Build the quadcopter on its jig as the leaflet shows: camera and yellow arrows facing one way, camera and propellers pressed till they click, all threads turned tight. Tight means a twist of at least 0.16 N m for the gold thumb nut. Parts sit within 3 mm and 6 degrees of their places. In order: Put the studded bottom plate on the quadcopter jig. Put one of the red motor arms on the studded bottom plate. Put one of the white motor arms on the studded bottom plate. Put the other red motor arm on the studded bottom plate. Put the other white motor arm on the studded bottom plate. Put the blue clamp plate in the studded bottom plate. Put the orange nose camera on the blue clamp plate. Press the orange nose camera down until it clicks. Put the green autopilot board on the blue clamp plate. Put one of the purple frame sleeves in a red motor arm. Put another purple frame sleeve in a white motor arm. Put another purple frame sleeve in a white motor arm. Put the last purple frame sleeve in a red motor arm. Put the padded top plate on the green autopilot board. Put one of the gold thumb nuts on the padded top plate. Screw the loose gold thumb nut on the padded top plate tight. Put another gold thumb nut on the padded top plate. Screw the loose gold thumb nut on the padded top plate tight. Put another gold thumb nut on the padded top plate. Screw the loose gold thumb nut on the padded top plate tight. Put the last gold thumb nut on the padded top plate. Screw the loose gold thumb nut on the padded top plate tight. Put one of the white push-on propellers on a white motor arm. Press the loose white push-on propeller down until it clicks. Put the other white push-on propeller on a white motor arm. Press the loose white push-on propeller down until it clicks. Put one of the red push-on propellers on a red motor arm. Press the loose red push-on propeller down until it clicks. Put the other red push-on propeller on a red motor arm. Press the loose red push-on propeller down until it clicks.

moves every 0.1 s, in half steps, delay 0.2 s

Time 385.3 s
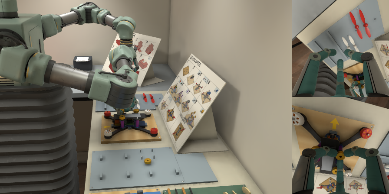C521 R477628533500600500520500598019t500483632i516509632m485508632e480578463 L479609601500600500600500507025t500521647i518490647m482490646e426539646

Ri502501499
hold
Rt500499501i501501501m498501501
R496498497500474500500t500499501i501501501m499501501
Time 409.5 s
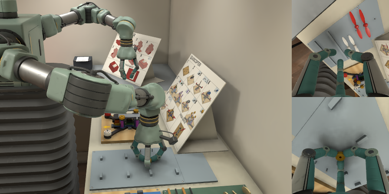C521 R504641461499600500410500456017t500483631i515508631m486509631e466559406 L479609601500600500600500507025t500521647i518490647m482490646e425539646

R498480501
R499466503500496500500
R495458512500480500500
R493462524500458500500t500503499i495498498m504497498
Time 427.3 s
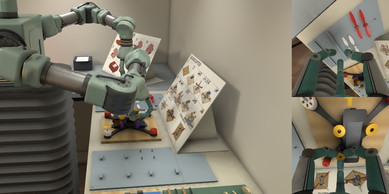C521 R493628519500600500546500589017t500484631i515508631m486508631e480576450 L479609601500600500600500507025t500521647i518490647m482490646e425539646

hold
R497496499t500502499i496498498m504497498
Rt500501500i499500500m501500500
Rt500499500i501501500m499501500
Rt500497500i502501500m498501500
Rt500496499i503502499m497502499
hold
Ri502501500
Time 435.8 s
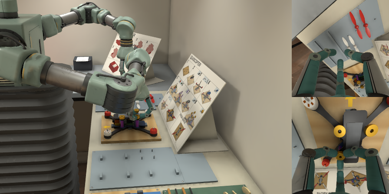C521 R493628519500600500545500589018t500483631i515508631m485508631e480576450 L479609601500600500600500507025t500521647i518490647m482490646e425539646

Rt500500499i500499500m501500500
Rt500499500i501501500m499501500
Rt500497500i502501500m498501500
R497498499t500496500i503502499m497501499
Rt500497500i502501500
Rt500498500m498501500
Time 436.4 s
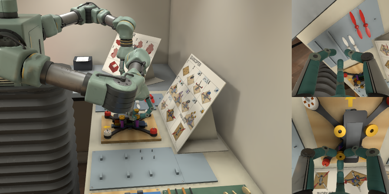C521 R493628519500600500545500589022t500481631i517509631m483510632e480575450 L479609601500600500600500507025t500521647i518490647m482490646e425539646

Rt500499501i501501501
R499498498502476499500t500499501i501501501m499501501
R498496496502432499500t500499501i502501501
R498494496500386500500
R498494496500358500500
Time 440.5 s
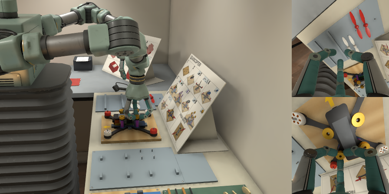C521 R493627519500600500575500566018t500483634i515508634m485509634e483536457 L479609601500600500600500507025t500521647i518490647m482490646e425539646

R496498497500508500500t500506495i491495493m509494493
R496496497500546500500t500505497i492496495
R496496497500592500500m508495495e502518492
R496496497500630500500
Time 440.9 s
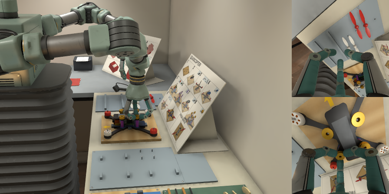C521 R493628519500600500577500564018t500483631i515508631m485508631e483536457 L479609601500600500600500507025t500521647i518490647m482490646e425539646

R496496497500648500500
R496496497502654499500t500506496i491496494m510494493
R496496497502656499500t500507496i489495493m511493492
R496496497502658499500t500508495i488494492m512492491
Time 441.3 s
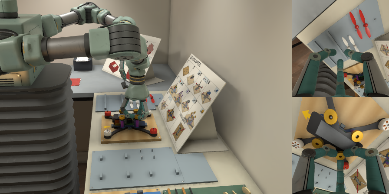C521 R493628519500600500600500505018t500483631i515508631m485509631e483539456 L479609601500600500600500507025t500521647i518490647m482490646e425539646

R497498499500658500500
R497496499500658500500
R497496499500658500500
R496496497500656500500
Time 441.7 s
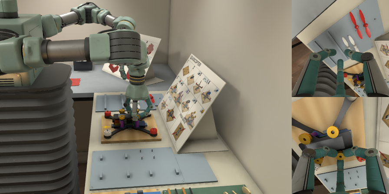C521 R493628519500600500570500429017t500483631i515508631m485509631e483542454 L479609601500600500600500507025t500521647i518490647m482490646e425539646

R496496497500656500500
R496498497500656500500e501542490
R496496497500658500500
R496498497500658500500
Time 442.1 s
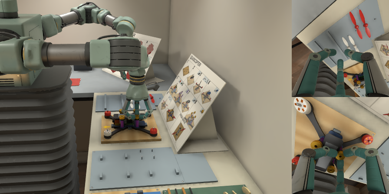C521 R493628519500600500494500400017t500483631i515508631m485508631e484546453 L479609601500600500600500507025t500521647i518490647m482490646e425539646

R496496497500658500500
R496496497500658500500
R497496499500656500500
R497498499500656500500
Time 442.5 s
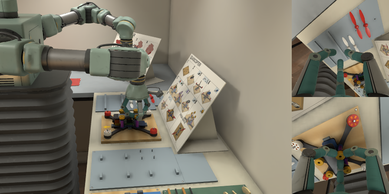C521 R493628519500600500421500438017t500483631i515508631m485508631e483553451 L479609601500600500600500507025t500521647i518490647m482490646e425539646

R497498499500656500500
R496496497500658500500
R496496497500658500500
R496496497500658500500
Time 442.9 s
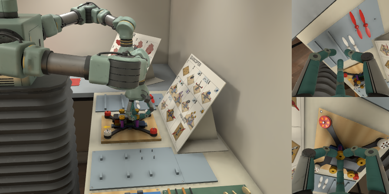C521 R493628519500600500402500517017t500483631i515508631m485508631e483559450 L479609601500600500600500507025t500521647i518490647m482490646e425539646

R496498497500656500500
R496498497500656500500
R496496497500656500500
R496496497500658500500
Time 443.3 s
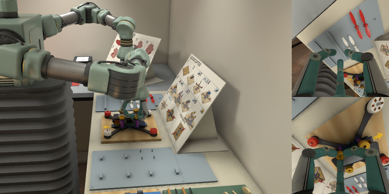C521 R493628519500600500448500585017t500483631i515508631m485508631e482565449 L479609601500600500600500507025t500521647i518490647m482490646e425539646

R496496497500650500500
R496498497500610500500
R496498497500564500500
hold
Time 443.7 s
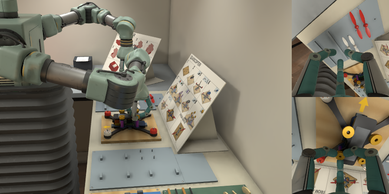C521 R493628519500600500527500596017t500483631i515508631m485508631e481572450 L479609601500600500600500507025t500521647i518490647m482490646e425539646

hold
hold
hold
Rt500504497i494497496m506496495
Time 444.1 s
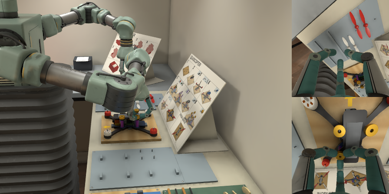C521 R493628519500600500545500589017t500483631i515508631m485508631e480575450 L479609601500600500600500507025t500521647i518490647m482490646e425539646

Rt500501500i499500500m501500500
Rt500498500i501501500m499501500
Rt500497500i503501500m498501500
R499498498t500496500i503502500m497501500
Ri503501500
hold
R499496498t500499500i501501500m499501500
R499496498500476500500i501501500
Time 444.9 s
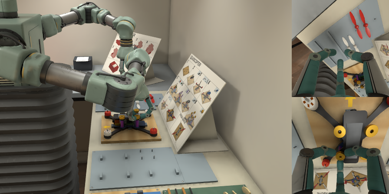C521 R493628519500600500545500589026t500479631i518510632m481510632e480575450 L479609601500600500600500507025t500521647i518490647m482490646e425539646

R499494498500430500500t500499501i501501501
R499496498500386500500t500499501m499501501
R498496496500358500500t500499501
R498496496502348499500
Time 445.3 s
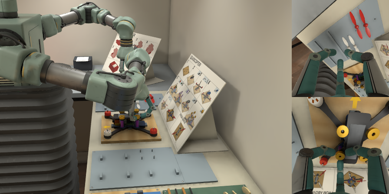C521 R493628519500600500528500596028t500478632i519511632m481511632e480574450 L479609601500600500600500507025t500521647i518490647m482490646e425539646

R498496496502346499500
R496498497500344500500
R497498499500344500500e506460503
R497498499500342500500
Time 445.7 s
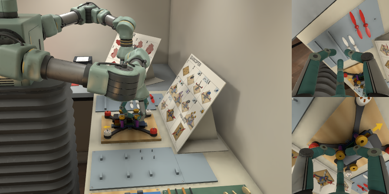C521 R493627519500600500450500587029t500477633i520511633m480511633e482566449 L479609601500600500600500507025t500521647i518490647m482490646e425539646

R499496498500344500500
R496496497500342500500m500501500
R497498499500344500500
R497498499500342500500
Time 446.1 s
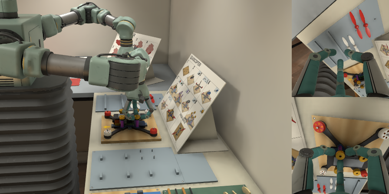C521 R493627519500600500402500521029t500477633i519511633m480511633e483560450 L479609601500600500600500507025t500521647i518490647m482490646e425539646

R499498498500344500500
R498496496500344500500
R498496496500344500500
R498498496500342500500
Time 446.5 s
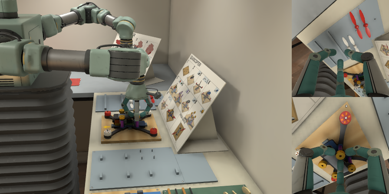C521 R493628519500600500420500441029t500477633i519511633m480511633e483553451 L479609601500600500600500507025t500521647i518490647m482490646e425539646

R499498498502342499500
R499498498500342500500
R497496499500344500500
R496498497500344500500
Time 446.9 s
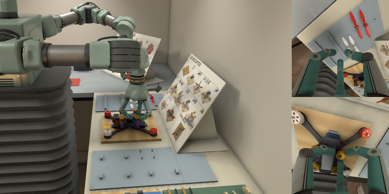C521 R493628519500600500491500400029t500477633i519511633m480511632e484548453 L479609601500600500600500507025t500521647i518490647m482490646e425539646

R496498497500344500500
R499498498500342500500
R499496498500342500500
R499498498500342500500
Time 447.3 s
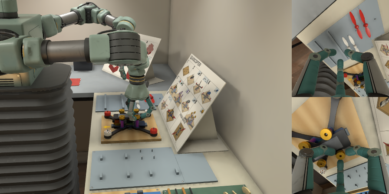C521 R493628519500600500568500427029t500477633i519511633m480511632e483543454 L479609601500600500600500507025t500521647i518490647m482490646e425539646

R498496496500344500500
R498498496500344500500
R496498497500344500500
R496500497500368500500
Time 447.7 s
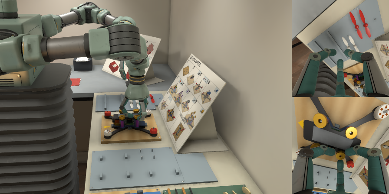C521 R493627519500600500600500502029t500478632i519511633m480511632e483539456 L479609601500600500600500507025t500521647i518490647m482490646e425539646

R497498499500412500500
hold
hold
Ri501501500
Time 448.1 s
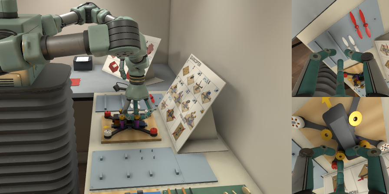C521 R493628519500600500577500563029t500477633i519511633m480511632e483536457 L479609601500600500600500507025t500521647i518490647m482490646e425539646

hold
Rt500504500i496498500m503498500
Rt500512500i490494500m510494500
Rt500509500i492496500m508495500
Rt500502498i497498497m504498497
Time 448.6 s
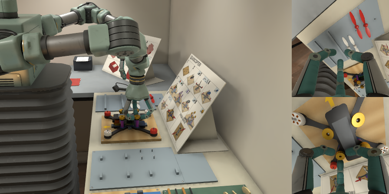C521 R493628519500600500575500566028t500478633i519511632m481511633e483536457 L479609601500600500600500507025t500521647i518490647m482490646e425539646

Rt500504494i492496492m509495492
Rt500509492i487493488m514492487
R499496498500508500500i487493490m514492489
R496494497502546499500m513493491
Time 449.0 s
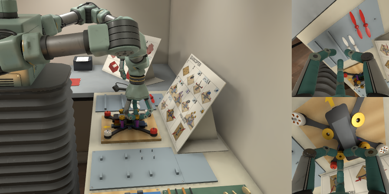C521 R493628519500600500575500566018t500483632i515508632m485509632e483536457 L479609601500600500600500507025t500521647i518490647m482490646e425539646

R496494497502592499500
R496496497500630500500t500505497i492496495m509495494
R498496496500648500500m508495494e503526489
R499496498500654500500i491495495m509494494
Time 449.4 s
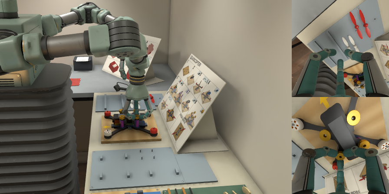C521 R493628519500600500586500551017t500484631i515508631m485509632e483537457 L479609601500600500600500507025t500521647i518490647m482490646e425539646

R498496496500656500500t500507496i489495493m510493493
R496496497500658500500t500508495i488494491m512493491
R496496497500658500500i487494491m513492491
R496496497500658500500
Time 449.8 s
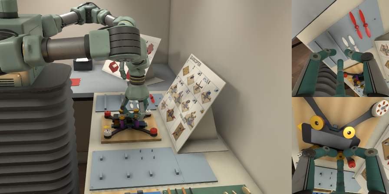C521 R493628519500600500597500474017t500483631i515508632m485509632e483540455 L479609601500600500600500507025t500521647i518490647m482490646e425539646

R496496497500658500500
R496496497500658500500
R496496497500658500500
R496496497500656500500
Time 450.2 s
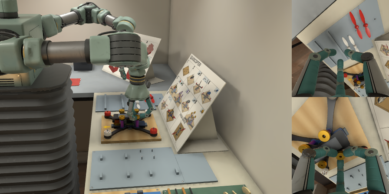C521 R493628519500600500545500411017t500483631i515508632m485509632e483544454 L479609601500600500600500507025t500521647i518490647m482490646e425539646

R497496499500656500500
R497496499499656498500
R497496499499658498500e499542494
R497496499500658500500
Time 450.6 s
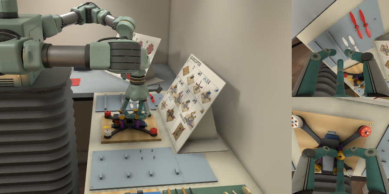C521 R493628519500600500463500407017t500483631i515508632m485508632e484549452 L479609601500600500600500507025t500521647i518490647m482490646e425539646

R496496497502658499500
R496496497500658500500t500507495i488495492m510493492
R496496497500658500500t500506496i489496493m509493493
R496496497500658500500i490498494m507494494
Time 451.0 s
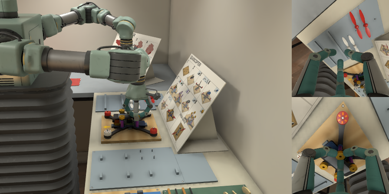C521 R493628519500600500406500466017t500483631i515507632m486509632e483555451 L479609601500600500600500507025t500521647i518490647m482490646e425539646

R498496496500656500500m506493494
R499496498500656500500i489499494m506491494
R499496498500658500500t500507495i488499493m507489492
R499496498500658500500t500509495i486498492m508487491
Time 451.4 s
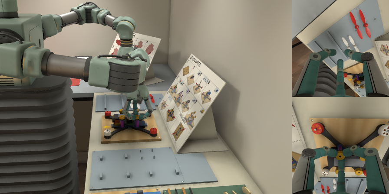C521 R493628519500600500412500547018t500483632i516506631m487511632e483561450 L479609601500600500600500507025t500521647i518490647m482490646e425539646

R499498498500480500500i485498491m509487490
Rm509487490
R498498496m509486490
hold
